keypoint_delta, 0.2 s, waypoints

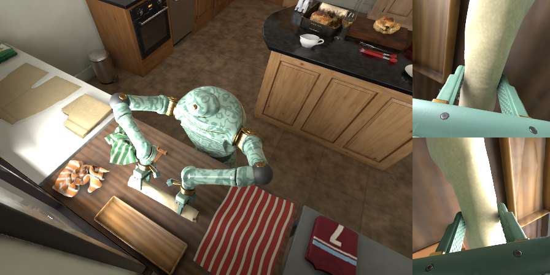R -295 1017 435, -20 91 -35, -45 -41 -79, 47. L -93 1025 321, -20 91 -35, 46 41 79, 48. Base. Camera 1920, 1 81 58, 100 -2 0

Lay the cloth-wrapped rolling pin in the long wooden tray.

R494494495496497492505504507 L494494495496497491504504506 B500500500
